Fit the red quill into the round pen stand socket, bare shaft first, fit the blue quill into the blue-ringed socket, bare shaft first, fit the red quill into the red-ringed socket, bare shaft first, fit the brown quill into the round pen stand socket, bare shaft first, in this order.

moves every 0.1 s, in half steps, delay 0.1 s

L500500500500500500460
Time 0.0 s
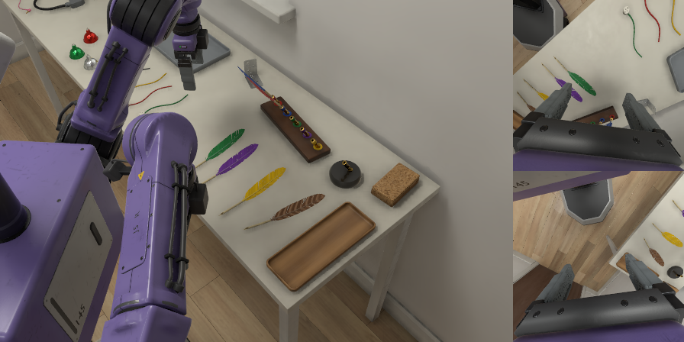C550 R465669360500600500511500599094e462626277 L454695496500600500511500599094e454603421

L505504493499496498460
L516508484498492494460
L528516471497484490468
L541522458496478485500
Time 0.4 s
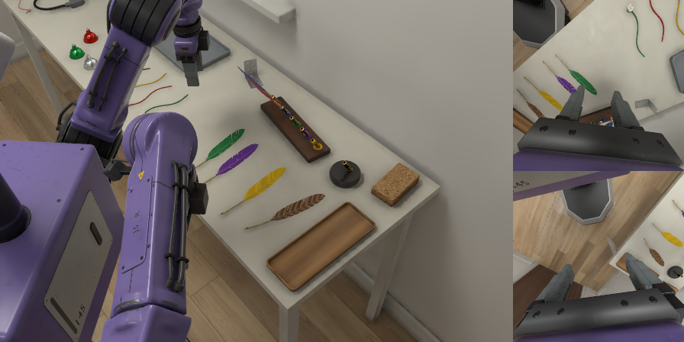C550 R465669360500600500511500599094e462626277 L456696494503600499506501600026e453603420

L550530448494472484500
L559534443495466481500e500498474
L565536443495462478500e500498474
L569536448496460477500e498498476
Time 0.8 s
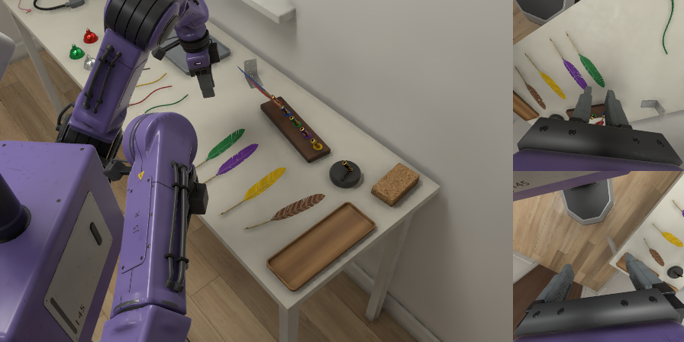C550 R465669360500600500511500599094e463626277 L466702485514599498487504599026e453602415

L567532455498460476500e495498478
L565530462501462476500
L563528469502460477500
L562526474503460479500
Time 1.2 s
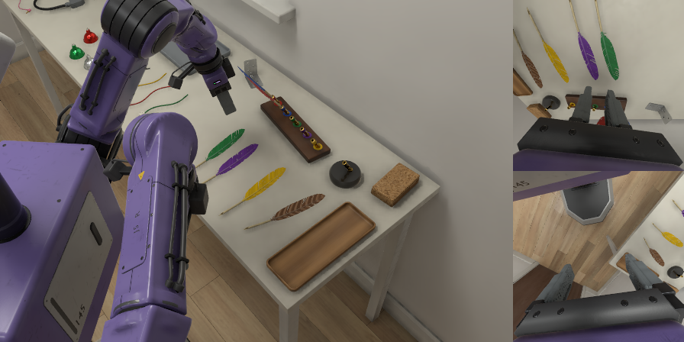C550 R465669360500600500511500599094e462626277 L478708477528596503464508593026e453602412

L560524481505458481500
L559522487507460481500e507504481
L556520492509458482500
L554518496507458484500
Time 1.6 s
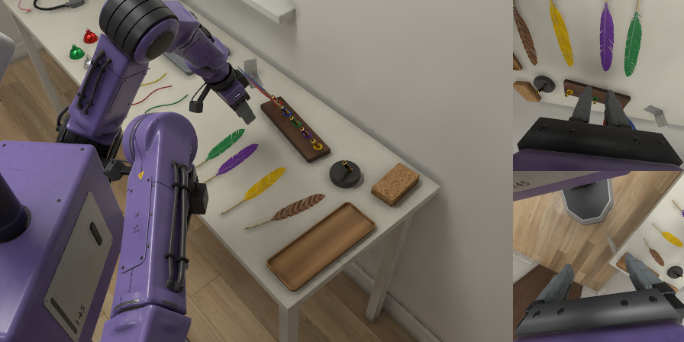C550 R465669360500600500511500599094e462626277 L489712475536592515443509581026e454603408

L550516500508458485500
L548514504508458485500
L545514507508458485500
L545512510508458485500
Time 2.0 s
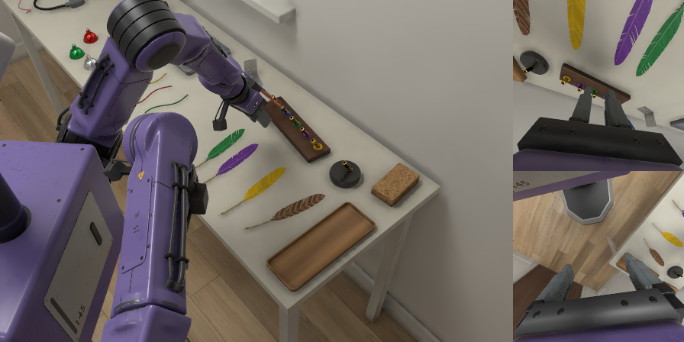C550 R465669360500600500511500599094e462626277 L497715475539587529424512564026e457605406

L541510512508458488500e531526474
L540508516508458488500e534530472
L535508517508458488500e530530477
L534508519508456488500e525526487
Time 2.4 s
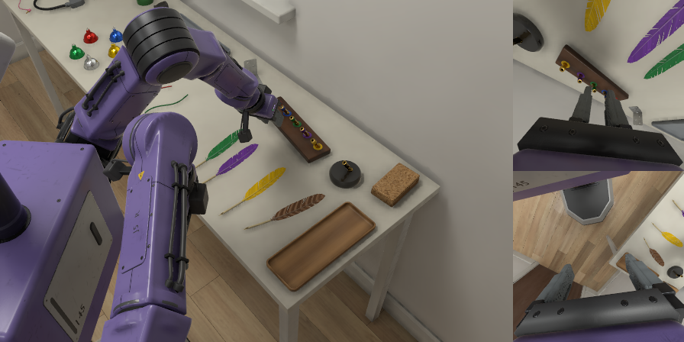C550 R465669360500600500511500599094e463626277 L505717478535583543411516543026e462609402

L531506521508456488500
L528504521507456489500
L525504524507458489500
L522504523507458489500
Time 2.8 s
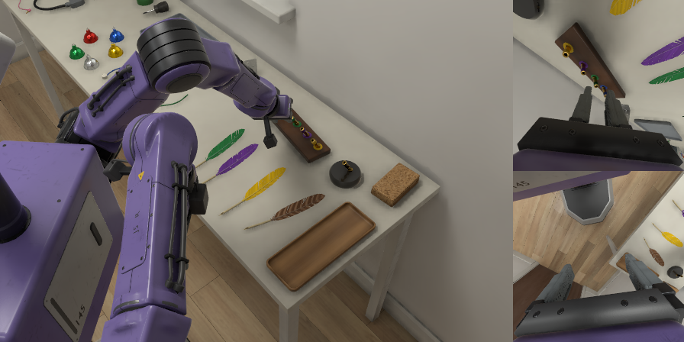C550 R465669360500600500511500599094e462626277 L510718482527579556404521518026e465612404

L519504523508458488500
L518502524507456486500
L514502523507456486500e524524506
L510500525507458486500e524524506
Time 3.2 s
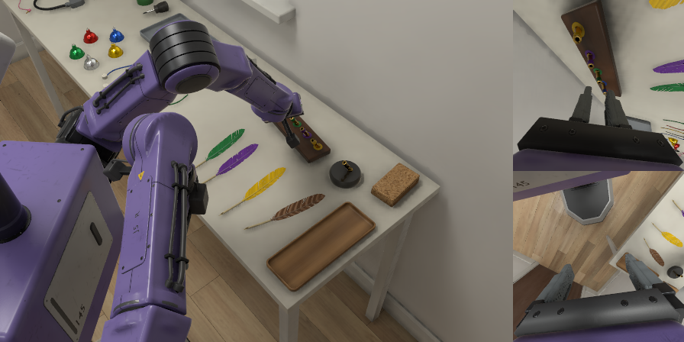C550 R465669360500600500511500599094e462626277 L513719486517574565404528493026e469616406

L506500523508458488500e524526501
L502500522508458488500e523526502
L500500518508458488500e520528499
L495500519510458487500
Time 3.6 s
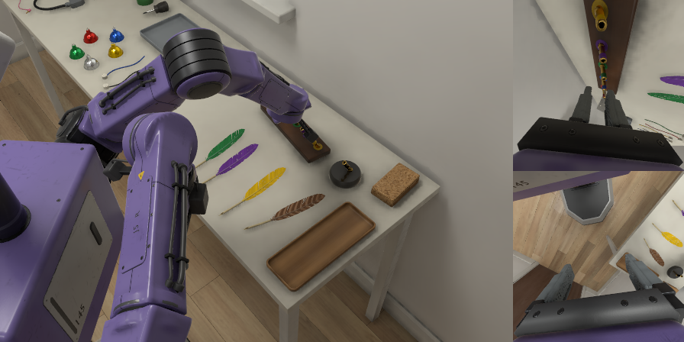C550 R465669360500600500511500599094e463626277 L514719490504570571412536470026e473620407

L491498518513458487500
L486498514513460487500
L482498510514462488500
L481496508512466490500
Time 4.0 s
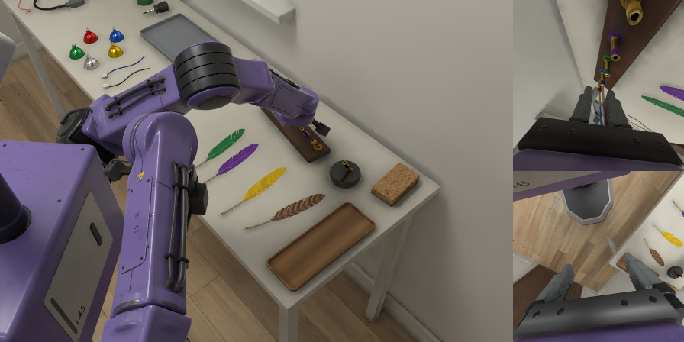C550 R465669360500600500511500599094e462626277 L512719493491565575425545452026e476625405

L481498505512472493500
L484498503511478494500
L488500502507486496500
L494498499503492497500
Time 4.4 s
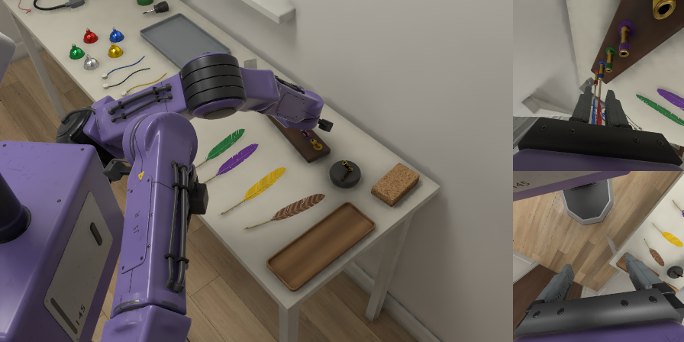C550 R465669360500600500511500599094e462626277 L509719494482561577435552444026e478629404

hold
hold
hold
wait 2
L496508511502498499500
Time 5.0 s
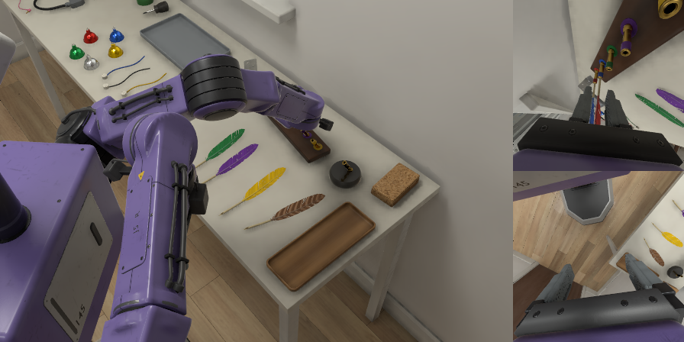C550 R465669360500600500511500599094e462626277 L509718494481561577436552444026e478629404

L492516522502498496500
L489526530503498495500e516528507
L488528533503498495500e516530507
L492526530
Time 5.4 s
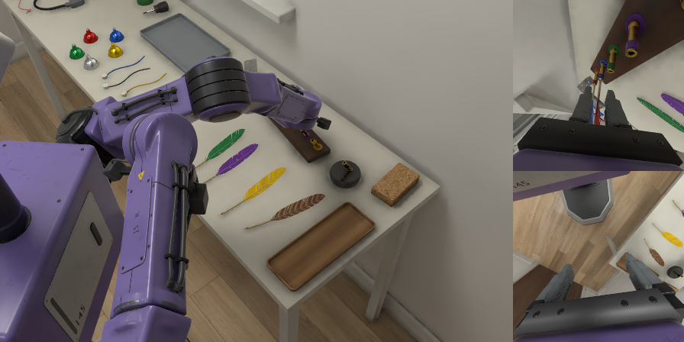C550 R465669360500600500511500599094e462626277 L507722498482560578438555444026e480632405

L493520526
L496512517
L496506508
hold
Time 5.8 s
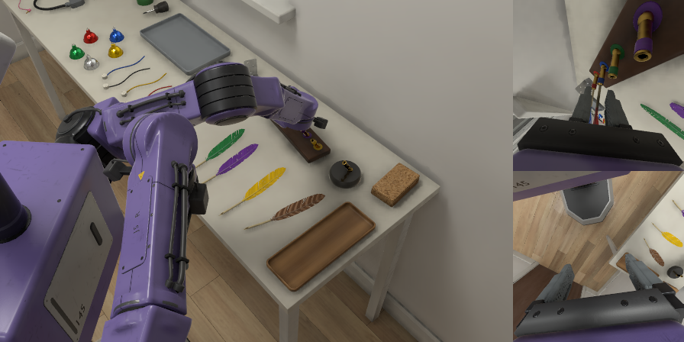C550 R465669360500600500511500599094e462626277 L506725502482560578439555444026e482635407

hold
L500500500
L500500500500500500474
hold
hold
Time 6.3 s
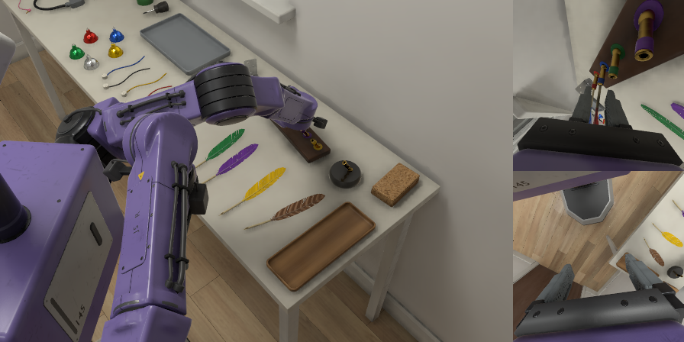C550 R465669360500600500511500599094e462626277 L506725502482560578439555444007e482635407

hold
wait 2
L493486495
L485470492
L477452488
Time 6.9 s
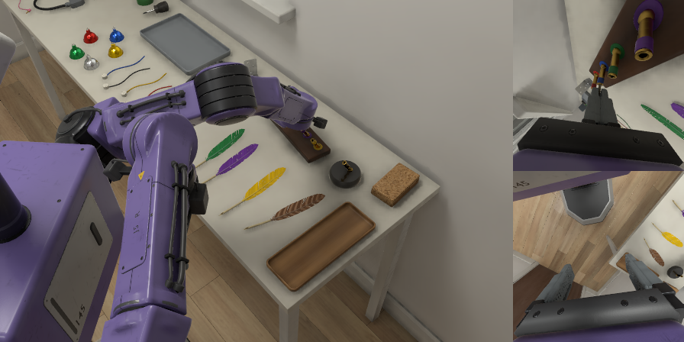C550 R465669360500600500511500599094e462626277 L505724501482560578439555444004e481633407

L476446481
L492448462497498500500
L515458440492496499500e471458477
L543474417487494500500e476466486
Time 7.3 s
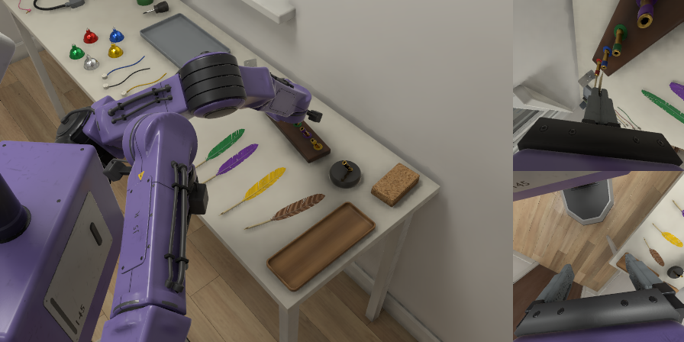C550 R465669360500600500511500599094e462626277 L502716498482560578439555444004e477627404

L561486405484492500500e481472505
L571494397482490500500
L573496397482490500500
L574498395482492500500
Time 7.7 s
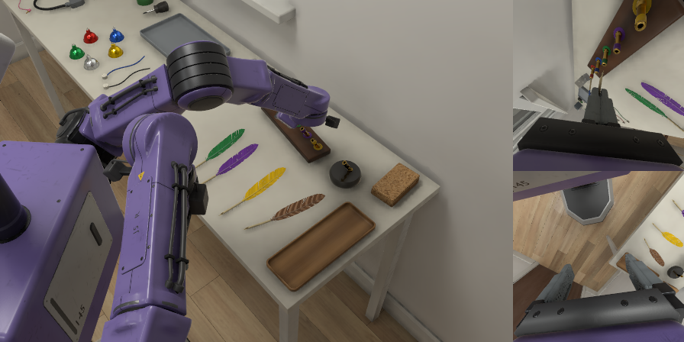C550 R465670360500600500511500599094e462626277 L513712480479567571442550436004e473621403

L574500395483492498500
L574500395483492498500e514520491
L573500397482492497500
L568504407483494498500e519526507
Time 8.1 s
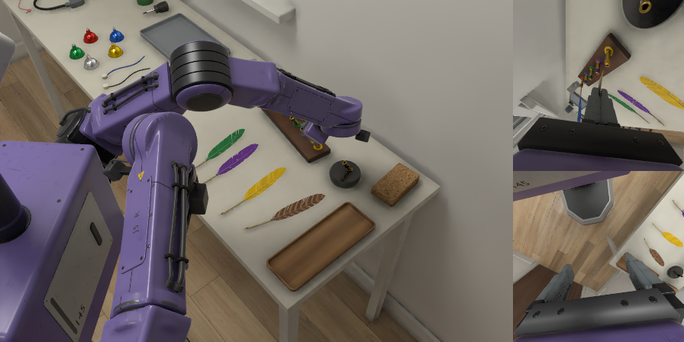C550 R465669360500600500511500599094e462626277 L524712464477573564445544429004e474623403

L560510422486494499500e521530516
L546520452
L533526477494496499500
L519524495
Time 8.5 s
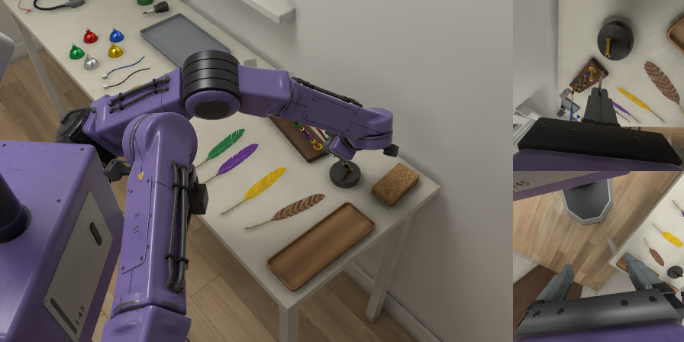C550 R465669360500600500511500599094e462626277 L536714449475579556448538423004e479630404

L509514498
hold
L500500500
hold
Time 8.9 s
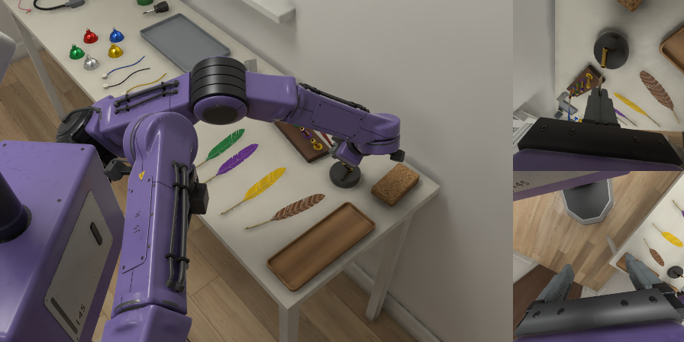C550 R465669360500600500511500599094e463626277 L538716449474579555449537423004e480631405

hold
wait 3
L502504499502500499500
L504508499504498499500
L506512501
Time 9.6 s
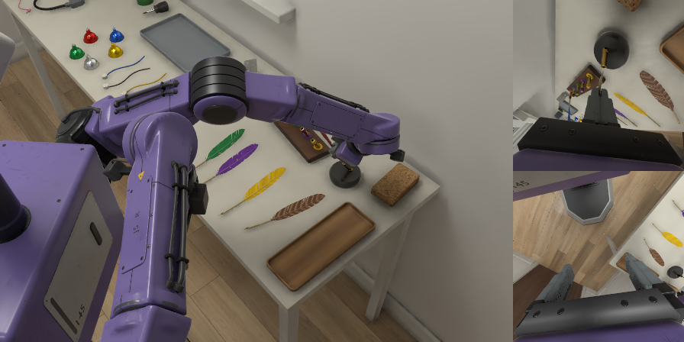C550 R465669360500600500511500599094e463626277 L538716449475579555449538423004e480632405

L507512502
L507512502502500499500
L507512502
L506510501
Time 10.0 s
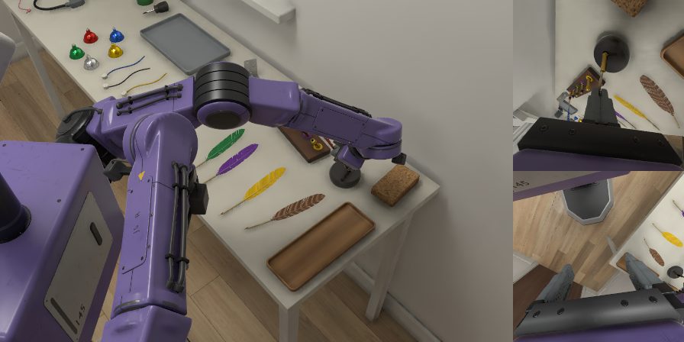C550 R465669360500600500511500599094e463626277 L539719449474578557450539423004e481635405

L506512501
L506512501
L507512502
L507512502
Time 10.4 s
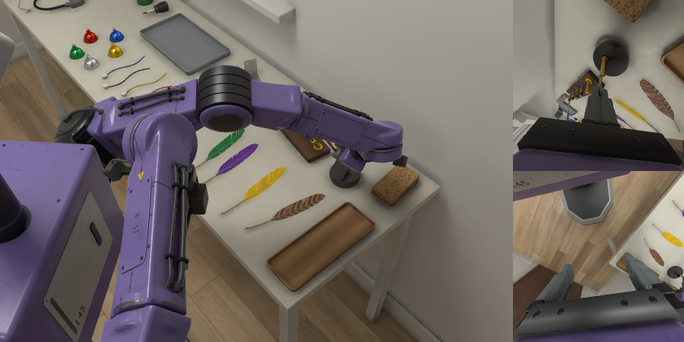C550 R465669360500600500511500599094e462626277 L540721449475578557450540423004e482637405

L507512502
L507512502
L507512502
L506508501
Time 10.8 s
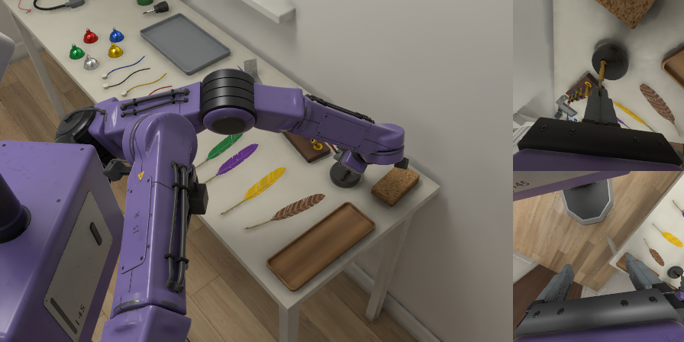C550 R465669360500600500511500599094e463626277 L542723450475578557450540423004e483639406

L504506499
L503504500
L503506500
hold
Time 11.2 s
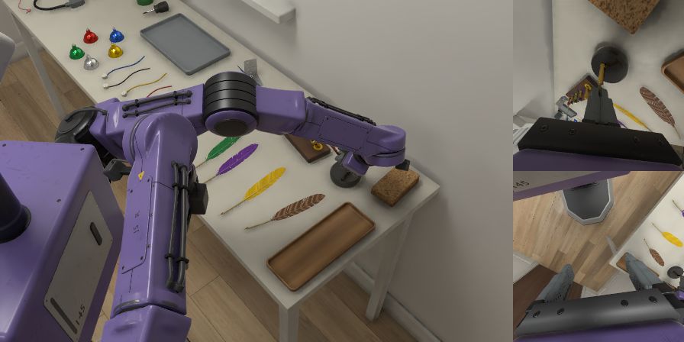C550 R465669360500600500511500599094e463626277 L542724450475578557450540423004e484640406

L503506500
L503504500
L500500500
hold
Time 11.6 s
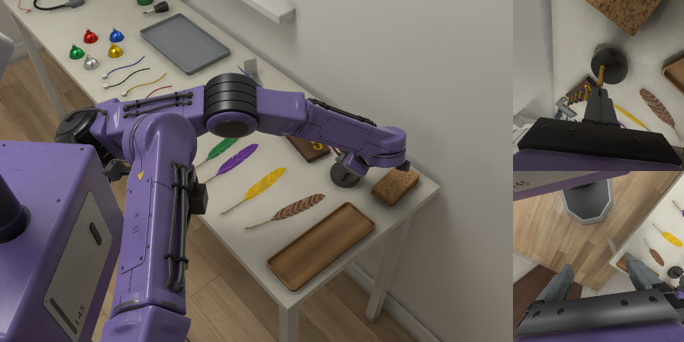C550 R464669360500600500511500599094e463626277 L543725450474578557450540423004e484641407

hold
hold
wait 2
L500500500500500500522
hold
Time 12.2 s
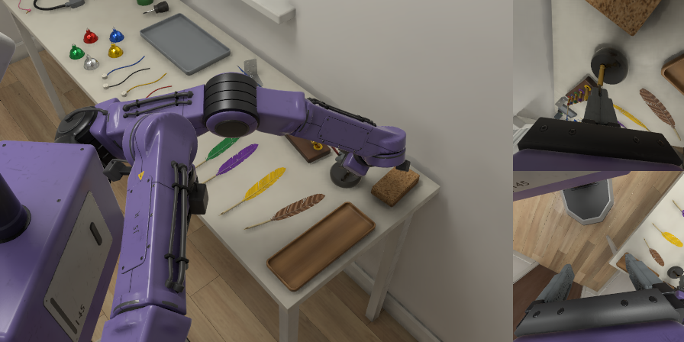C550 R465669360500600500511500599094e463626277 L543725450475578557450540423004e484641406

hold
hold
L500498500
L504488492
L509474482
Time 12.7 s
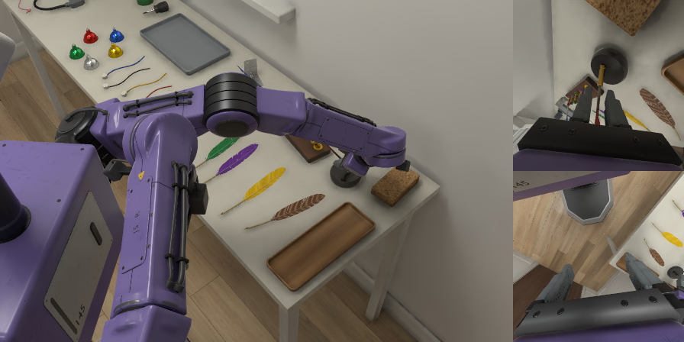C550 R465669360500600500511500599094e463626277 L543724450475578557450540423026e484641406

L521456475499500498500
L530442477499498496500
L533442512497494490500
L525450558496490485500
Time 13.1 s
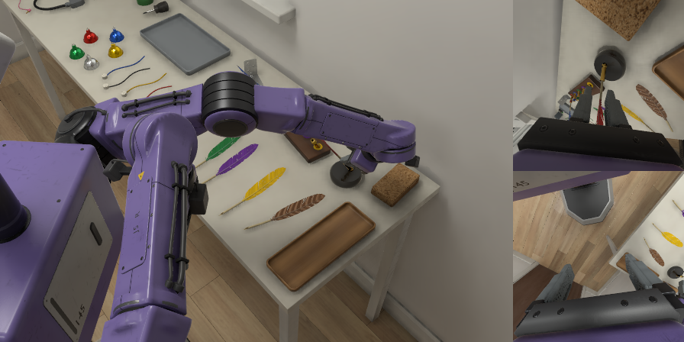C550 R465669360500600500511500599094e462626277 L547715446476579556452540422026e484639406

L496466595496484485500
L460478606495482488500e480452548
L429488603496482493500e472440541
L414492597498484494500e467438538
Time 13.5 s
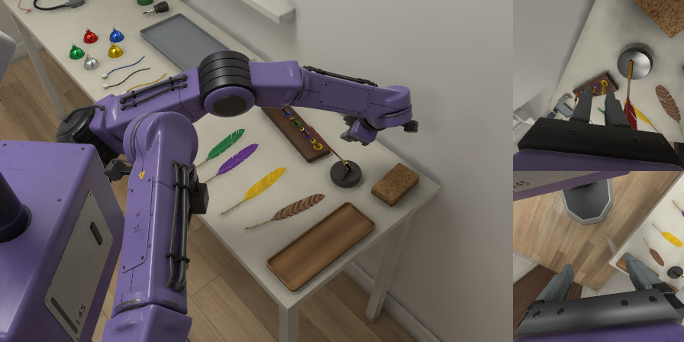C550 R465669360500600500511500599094e463626277 L543711464477583551463541417026e481632415

L408498592499482498500e468450542
L406504591497482500500e470460546
L406508591497482503500e474470547
L408510592497482503500e474476550
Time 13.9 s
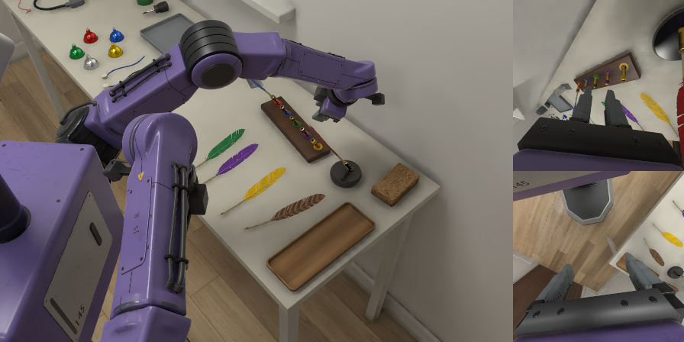C550 R465669360500600500511500599094e462626277 L526711481473584547473540413026e475624423

L411510593495482504500e478488555
L415512594495480504500e482498559
L425516591495480504500e487508560
L438518585495480504500e492518559
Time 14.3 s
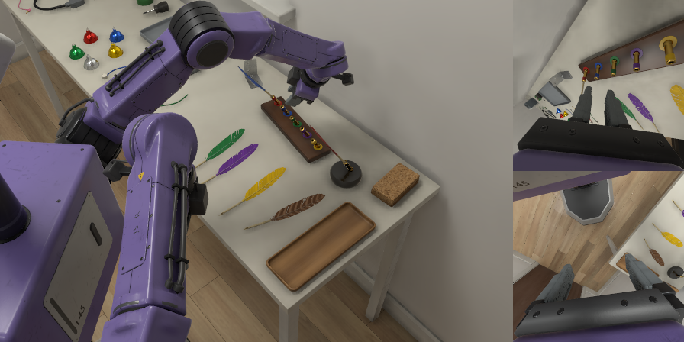C550 R465669360500600500511500599094e462626277 L511713497466585541483537409026e472623434

L455516571497484503500e495522551
L469512557497488503500e496522539
L484506534
L493502516500496500500
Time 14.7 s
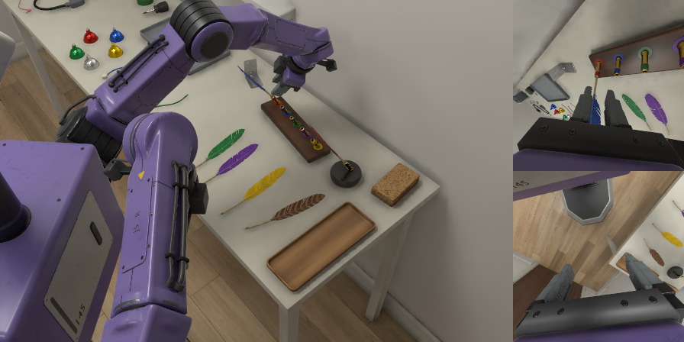C550 R465669360500600500511500599094e463626277 L504716508461585536490534407026e471626441

hold
hold
L500500500
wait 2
L494510505
